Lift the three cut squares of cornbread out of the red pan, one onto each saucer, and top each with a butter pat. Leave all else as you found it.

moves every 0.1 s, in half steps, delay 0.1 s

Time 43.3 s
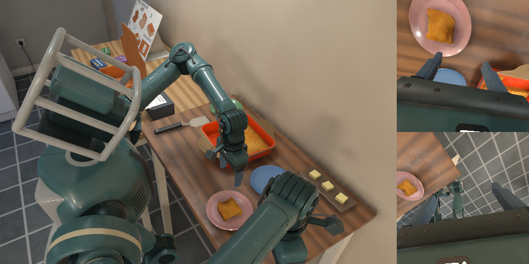C541 R536650323500600500514500401110e482597271 L523682413500600499459501591079e485613477

L509502604
L509504604
L508508601e451518552
L509512595e455518545
L508514581e464518534
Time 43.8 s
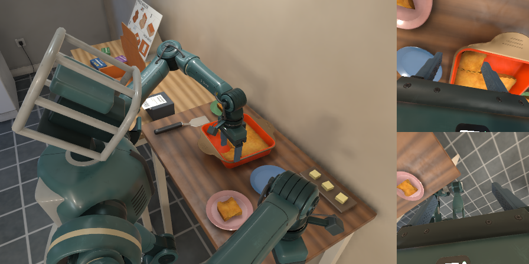C541 R536650323500600500514500401110e482597271 L525684439500600499459501591079e472618493

L505516564
L503510537
hold
hold
L500500500
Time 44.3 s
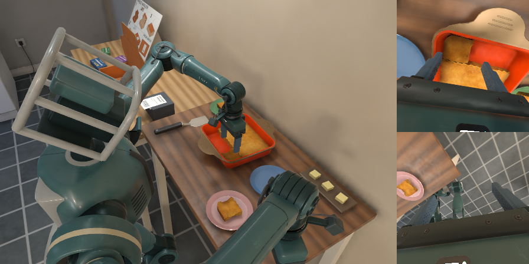C541 R536650323500600500514500401110e482597271 L526686448500600500459500591079e468621497

L500504500
L501526503
L503550504
L501558503
L502550501
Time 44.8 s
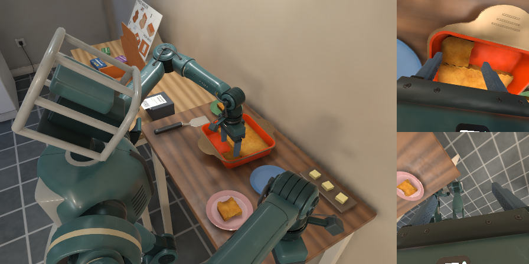C541 R536650323500600500514500401110e482597271 L526694449500600500459500591079e470624497

L502540501
L500534500
L499520502
L498510504
L492506516
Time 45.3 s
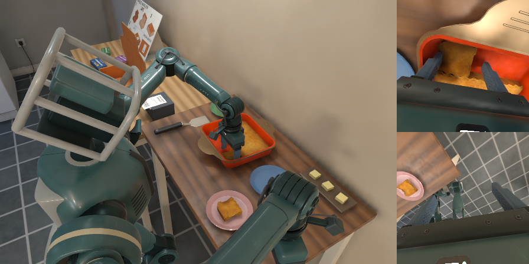C541 R536650323500600500514500401110e482597271 L526700449501600499459501591079e471627497

L486504529
L482504538
L481506540
L486506529504500502497
L492504512
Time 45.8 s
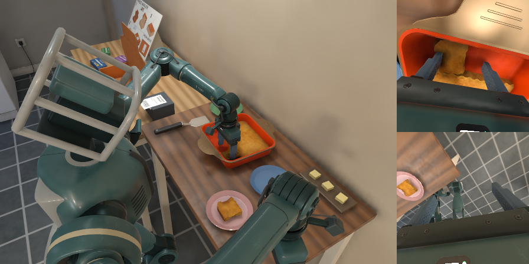C541 R536650323500600500514500401110e482597271 L523700455502600498459502591078e464629501

L501500494e514488489
L507496479
L513496473
L513498473
L508502482
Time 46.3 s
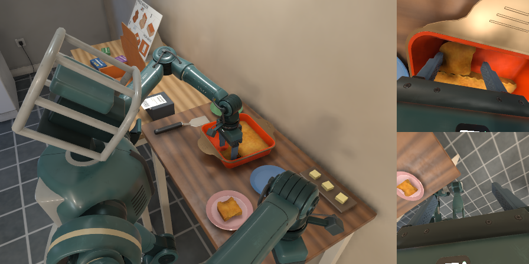C541 R536650323500600500514500401110e482597271 L525700451500600500459500591077e469626498

L503504493
L500512500
L499518502
L498516499
hold
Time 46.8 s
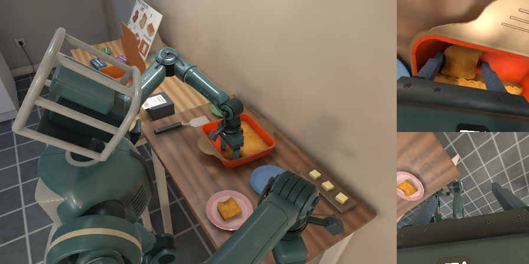C541 R536650323500600500514500401110e482597271 L526703450500600500459500591077e471627497

L500500500
L500498500500500500473
hold
L500500500
hold
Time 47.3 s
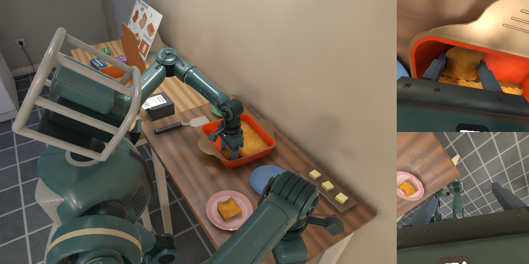C541 R536650323500600500514500401110e482597271 L526703450500600500459500591056e471627497

hold
L500500500500500500497
hold
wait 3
L500488500
L500474500
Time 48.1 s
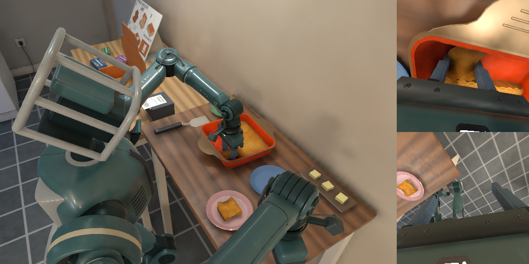C541 R536650323500600500514500401110e481597271 L526703450500600500459500591048e470627497

L500460500
L501452498
L504436495
L512426488e501466487
L535432468
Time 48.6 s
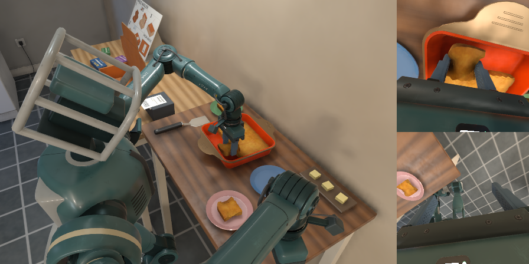C541 R536650323500600500514500401110e482597271 L526690449501600500459500591048e469622497

L555448448
L568472435
L575492429
L576506427
L574516431
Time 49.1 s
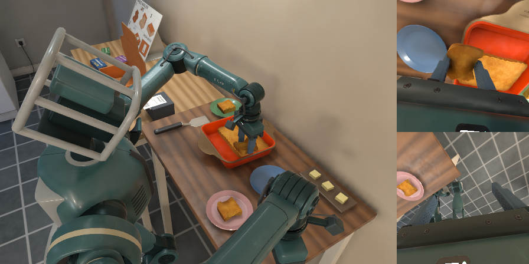C541 R536650323500600500514500401110e482597271 L542681434500600500459500591048e486618480

L568530435
L563544441
L551548453
L538544465
L522528482
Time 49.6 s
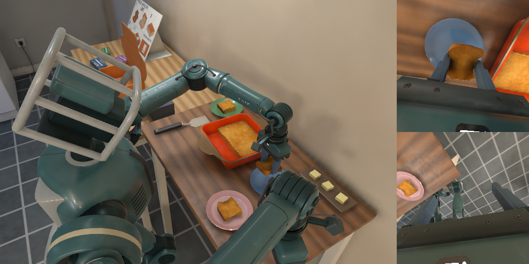C541 R536650323500600500514500401110e482597271 L557689419499600500459500591048e498624465

hold
hold
hold
hold
L500522500
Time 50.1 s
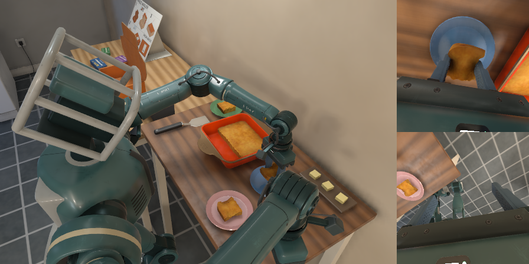C541 R536650323500600500514500401110e482597271 L560692417500600500459500591048e500626462

L500542500
L500548500
L501536498e504512497
L498520499e501502498
L498506499500500500528
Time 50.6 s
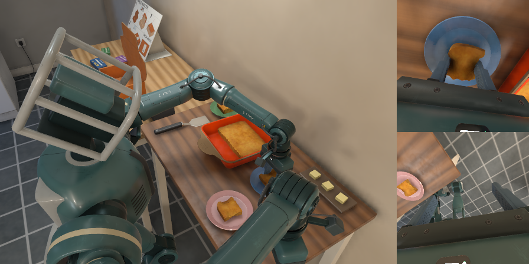C541 R536650323500600500514500401110e482597271 L560701417500600500459500591048e501630461

L500500500
hold
hold
hold
hold
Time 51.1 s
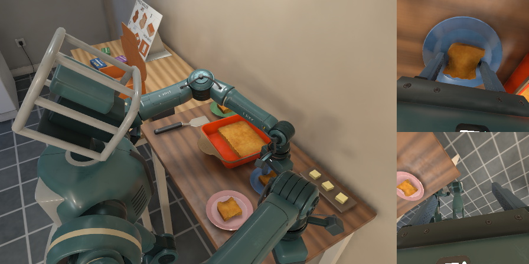C541 R536650323500600500514500401110e482597271 L560702417500600500459500591076e501630461

hold
hold
L500480500
L500458500500502500500
L501442503500510500500
L500440509500522500477
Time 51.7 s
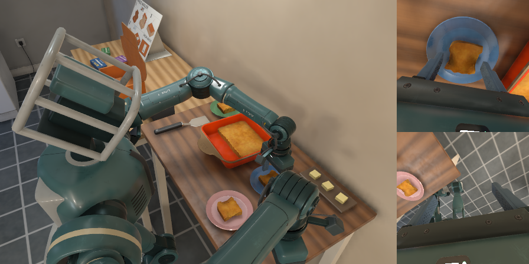C541 R536650323500600500514500401110e482597271 L560694417500600500462500592076e500626461

L502448514500540500500
L502460519500556500500
L503472526500564500500
L503478532500566500500
L503486537500566500500
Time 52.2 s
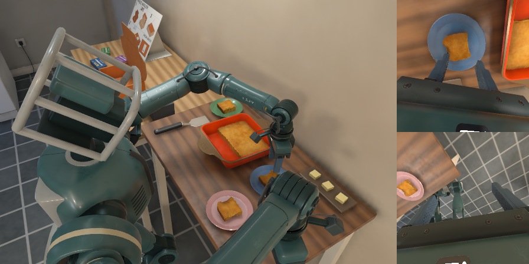C541 R536650323500600500514500401110e482597271 L560684423500600500510500600053e498624465

L505490537500566500500
L506496538500566500500
L506498540501566498500
L504500539501566498500
L503502541502564501500
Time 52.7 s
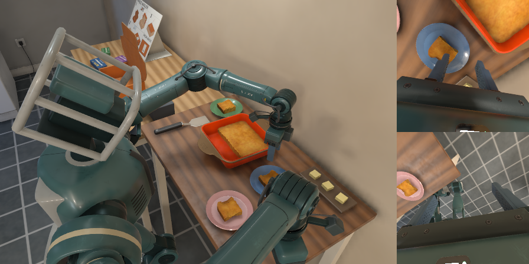C541 R536650323500600500514500401110e482597271 L562683433501600499565500576053e496626471

L506502540502566501500
L506500540500566500500e491502515
L504500539500566500500
L504500539500566500500
L504500539500566500500
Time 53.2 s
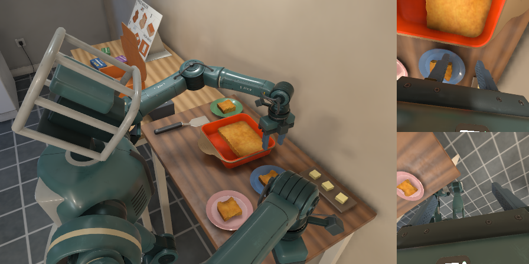C541 R536650323500600500514500401110e482597271 L563683444500600500596500526053e494628474

L506500540500566500500
L506502540500566500500
L506502540500566500500
L504504539503566499500
L504504539503564499500
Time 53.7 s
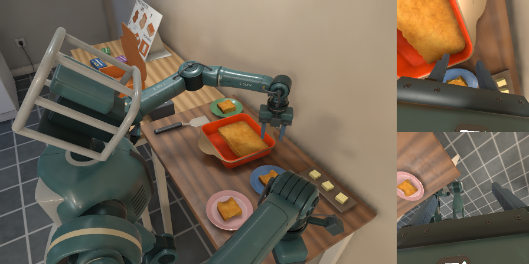C541 R536650323500600500514500401110e482597271 L564683454500600500594500467053e492630477

L504506539500564500500
L506506540500566500500
L506506540500566500500
L504506539500566500500
L504508539500566500500
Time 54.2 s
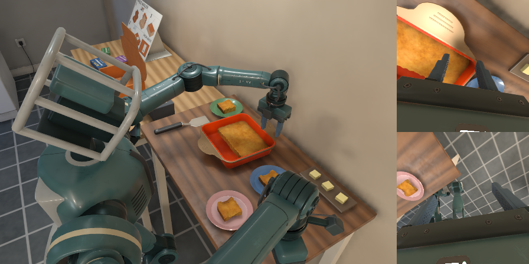C541 R536650323500600500514500401110e482597271 L566685465500600499559499419053e491633479

L503510537500562500500
L502506523501538498500
L501502507503514499500
hold
hold
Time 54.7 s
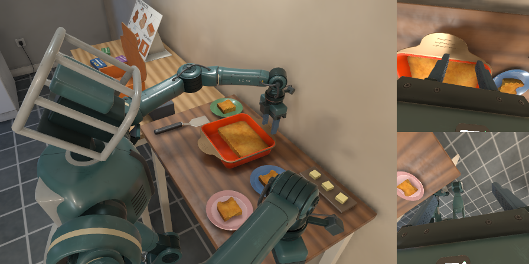C541 R536650323500600500514500401110e482597271 L566686470500600500533500406053e491634480

hold
B501500492
B504500478
B508500462
B511500449
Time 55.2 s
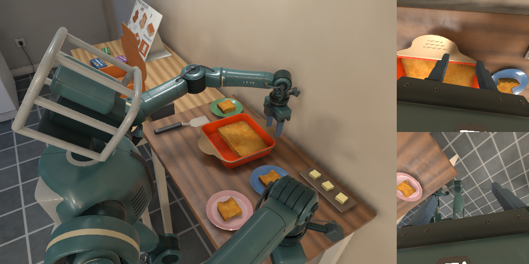C541 R534650317500600500508500400110e477597268 L573686462500600500528500404053e499634476

B514500438
B515500431
B516500427
B515500428
B514500431
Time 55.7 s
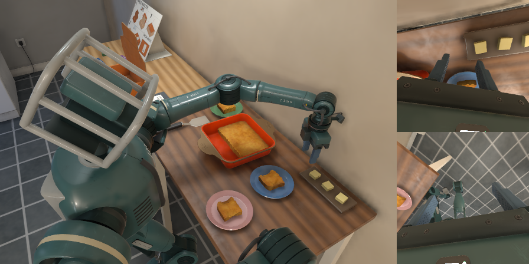C541 R524650292500600500483500401110e456597259 L597686423500600500503500400053e529634455

B513500439
B511501449
B508501463
B504500478
hold
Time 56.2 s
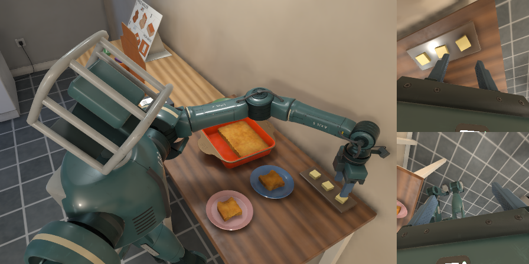C541 R514650278500600500467500406110e442597256 L608686394500600500486500401053e546634438

hold
hold
L502500501
hold
hold
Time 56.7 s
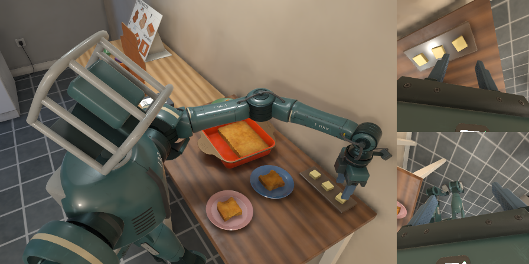C541 R514650278500600500467500406110e442597256 L608686394500600500486500401053e546634438

hold
L516520508
L530542516500502500500
L525554514
L511552505500502500500
L502544501
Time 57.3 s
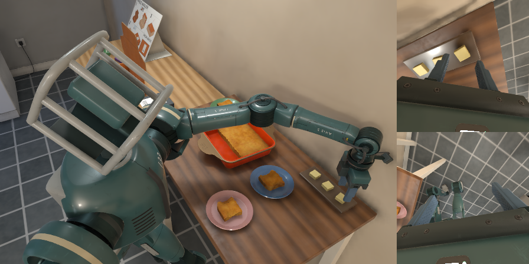C541 R514650278500600500467500406110e442597256 L612694396500600500485500401053e547639434

L500534500
L500520500
hold
hold
L500498500500500500483
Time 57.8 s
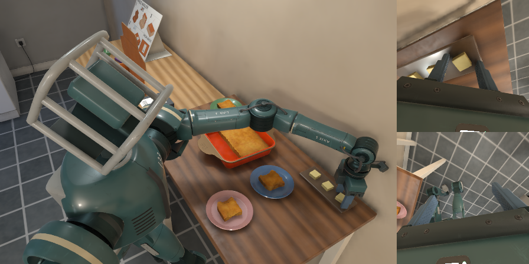C541 R514650278500600500467500406110e442597256 L612701396500600500485500401053e547641435

hold
L500500500
hold
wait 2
L500488500
L499476502
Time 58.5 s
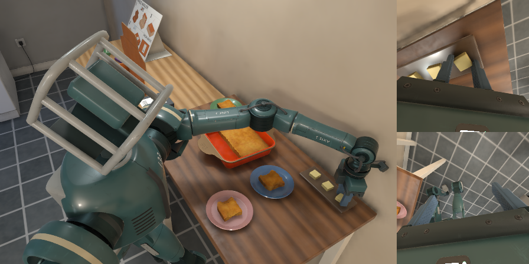C541 R514650278500600500467500406110e442597256 L612700396500600500485500401036e547641435

L497462501
L492454503
L473446510
L452448517
L430464527
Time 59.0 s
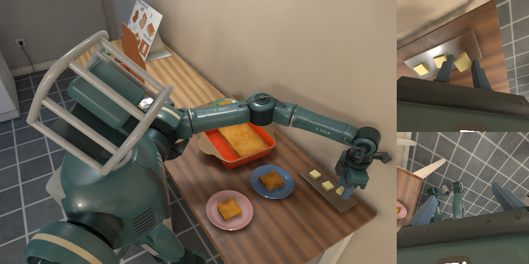C541 R514650278500600500467500406110e442597256 L609689398500600500485500401036e545635442

L414482533499500502500
L405496537
L403500538
L403502538e453498582
L403504537
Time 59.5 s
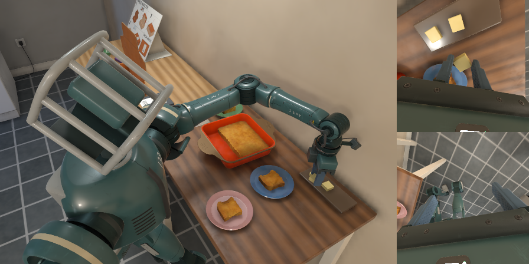C541 R514650278500600500467500406110e442597256 L586685407501600500485500401036e535634467

L403510537
L411514536
L422516530
L439516522
L465512513
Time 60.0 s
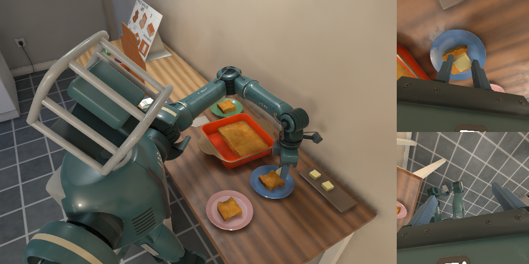C541 R514650278500600500467500406110e442597256 L563688416501600500485500401036e523637481

hold
hold
L500500500
L498502499
L497516501
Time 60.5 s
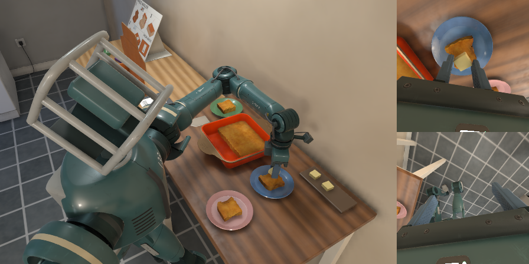C541 R514650278500600500467500406110e442597256 L560689417500600500485500401036e522638482

L497530501
L499532502
L500526500
L500516500
L500506500500500500514
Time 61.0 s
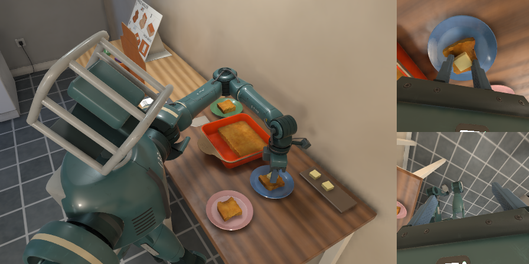C541 R514650278500600500467500406110e442597256 L560696417500600500485500401036e522640482

hold
hold
hold
hold
hold
L502500501500510500500
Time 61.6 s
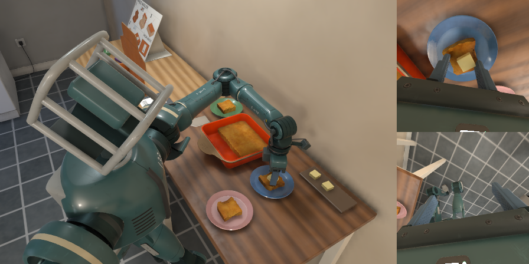C541 R514650278500600500467500406110e442597256 L560696417500600500485500401050e522640482

L504500500500518500500
L503500499500514500500
hold
hold
L500500500500500500485
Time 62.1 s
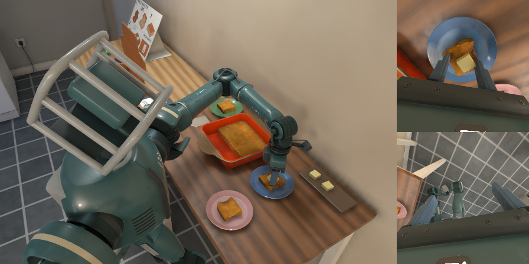C541 R514650278500600500467500406110e442597256 L560696417500600500476500403050e522640482

hold
hold
hold
L500500500500500500497
hold
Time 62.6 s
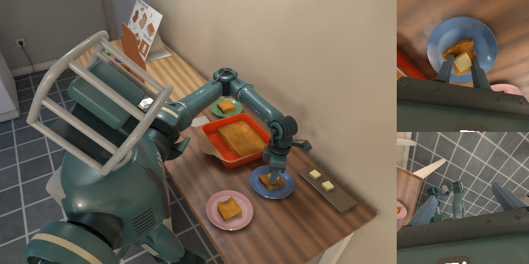C541 R514650278500600500467500406110e442597256 L560696417500600500476500403033e522640482

hold
hold
L500500500500500500517
hold
hold
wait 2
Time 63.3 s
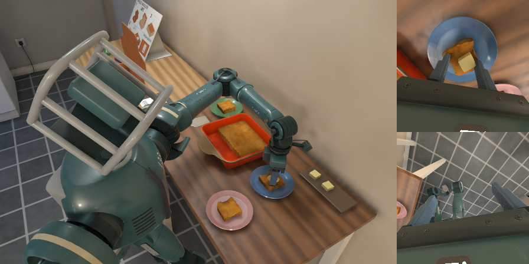C541 R514650278500600500467500406110e442597256 L560696417500600500476500403050e522640482

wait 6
L500500500500500500483
hold
hold
hold
hold
hold
L500500500500500500517
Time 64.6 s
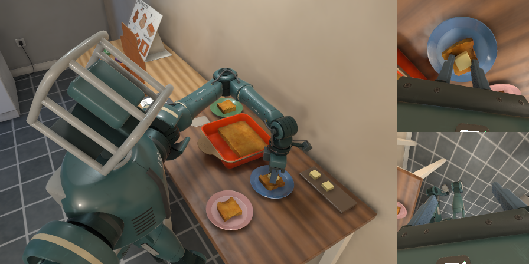C541 R514650278500600500467500406110e442597256 L560696417500600500476500403033e522640482

hold
hold
hold
hold
hold
L500492504515500496500
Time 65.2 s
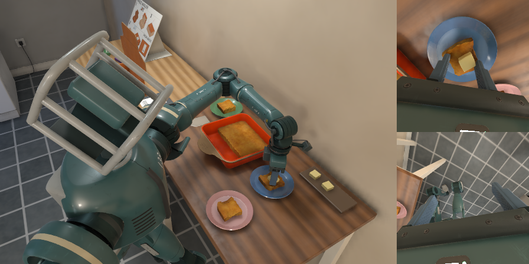C541 R514650278500600500467500406110e442597256 L560696417500600500476500403050e522640482

L499486506530500492490e528474469
L497482501537500491500e538474456
L495484496535500492480e537476453
L495494491522500495500e528488464
L497502488508500497482
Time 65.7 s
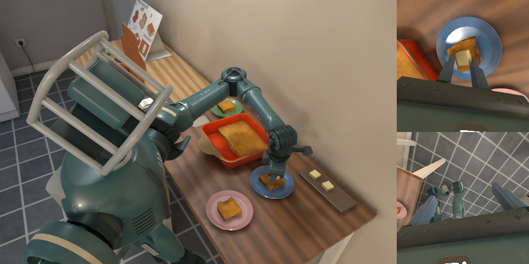C541 R514650278500600500467500406110e442598256 L559692417506596526477527406026e530635473

L496506485
L496504485497500501500
L498502490485500504500
L501500498472500507500
L501500503463500509500
